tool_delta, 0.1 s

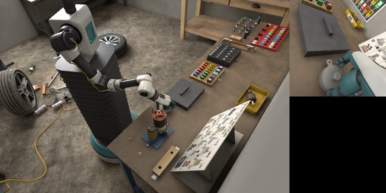R 34 935 762, 0 100 0, 100 0 6, 70, tips 15 8 126, 23 92 127, 6 92 126, -10 40 64, -22 39 58. Base. Camera 970, -7 73 68, 100 10 0

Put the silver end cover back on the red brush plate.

R500500514500500500517t500487498i500505499m500506500r500500501l501500501
